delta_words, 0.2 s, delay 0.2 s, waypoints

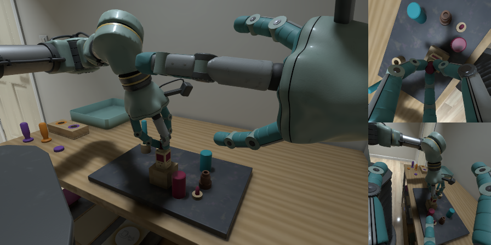R 32 37 231, -66 7 74, 73 25 63, 142, tips 0 -82 147, 71 41 147, -71 41 147. L -50 219 442, 27 94 20, 49 5 -87, 11, tips 0 15 146, 11 -6 146, -11 -6 146. Camera 350, 0 36 93, 100 -1 0

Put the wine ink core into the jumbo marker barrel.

R right 1 L up 7 tipaway 0 open 3t500502500i502499500m498499500
